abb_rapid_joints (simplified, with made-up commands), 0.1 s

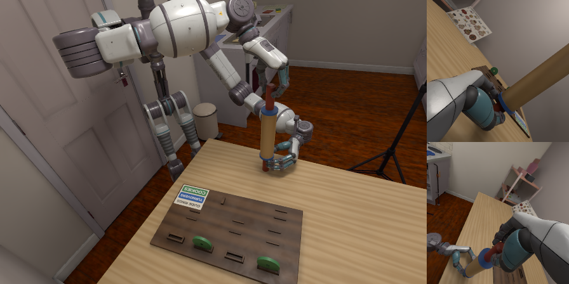R joints 111 20 -90 98 68 -77 70, 702 127 402, -2 2 -100, 98 20 -2, 21, tips 21 37 153, 34 77 154, 9 79 154. L joints 35 19 -7 65 105 -76 -4, 701 137 69, -37 -92 -11, -93 37 0, 23, tips 22 -36 153, 30 -79 155, 6 -80 155. Torso joints 554. Base. Camera 1195 -381 773, -68 36 -64, 55 83 -11
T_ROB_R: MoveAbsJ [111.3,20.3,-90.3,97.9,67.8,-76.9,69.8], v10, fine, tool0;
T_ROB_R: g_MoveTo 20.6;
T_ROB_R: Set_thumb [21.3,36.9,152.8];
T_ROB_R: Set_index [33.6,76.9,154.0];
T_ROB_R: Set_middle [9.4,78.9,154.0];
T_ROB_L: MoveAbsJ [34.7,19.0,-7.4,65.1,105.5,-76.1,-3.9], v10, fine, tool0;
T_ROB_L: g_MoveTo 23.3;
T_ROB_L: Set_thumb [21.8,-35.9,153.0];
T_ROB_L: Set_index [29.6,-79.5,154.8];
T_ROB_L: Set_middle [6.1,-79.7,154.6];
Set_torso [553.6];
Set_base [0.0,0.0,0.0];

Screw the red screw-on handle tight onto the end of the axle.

T_ROB_R: MoveAbsJ [113.9,14.1,-92.8,94.5,67.0,-92.2,94.5], v300, fine, tool0;
T_ROB_R: g_MoveTo 5.6;
T_ROB_R: Set_thumb [23.3,56.6,146.9];
T_ROB_R: Set_index [32.1,68.2,151.1];
T_ROB_R: Set_middle [8.9,69.1,150.2];
T_ROB_L: MoveAbsJ [34.9,19.1,-7.5,65.3,105.3,-76.0,-3.6], v20, fine, tool0;
T_ROB_L: g_MoveTo 8.3;
T_ROB_L: Set_thumb [25.3,-71.9,139.0];
T_ROB_L: Set_index [29.0,-56.0,146.1];
T_ROB_L: Set_middle [6.8,-67.5,149.8];
Set_torso [552.5];
Set_base [-0.1,-0.1,0.0];
